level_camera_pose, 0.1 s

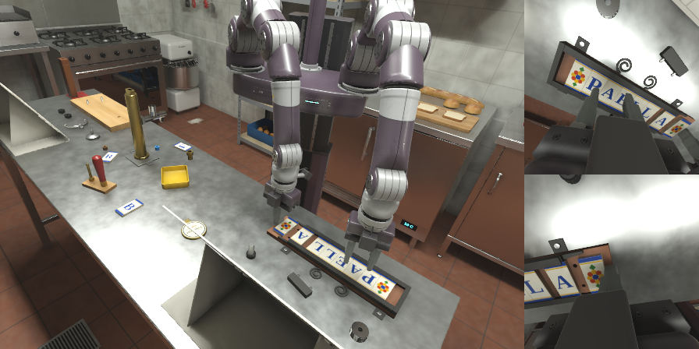R 87 613 682, -1 100 1, -74 -1 67, 0. L 265 562 498, 0 100 0, -94 -1 35, 43. Base. Camera 639, 3 55 83, 100 -6 0
R522653421499600501426499567000 L566640374500600500406499535043 B500500500

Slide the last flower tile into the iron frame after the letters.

R526653417500600501426499567000
